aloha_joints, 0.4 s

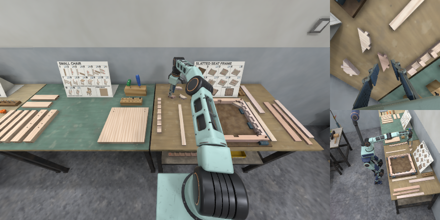R joints 6 77 38 31 -32 73 -49, 752 74 63, 7 11 -99, -87 50 -1, 44. Torso joints 355. Base. Head 0 49. Camera -2 135 688, 66 0 -75, 0 -100 0
[0.102, 1.347, 0.668, 0.533, -0.564, 1.276, -0.849, 0.32, 0.355, 0.000, 0.000, 0.000, -0.001, 0.851]

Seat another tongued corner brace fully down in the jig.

[0.074, 1.407, 0.660, 0.460, -0.564, 1.274, -0.867, 0.32, 0.355, 0.000, 0.000, 0.000, -0.001, 0.849]
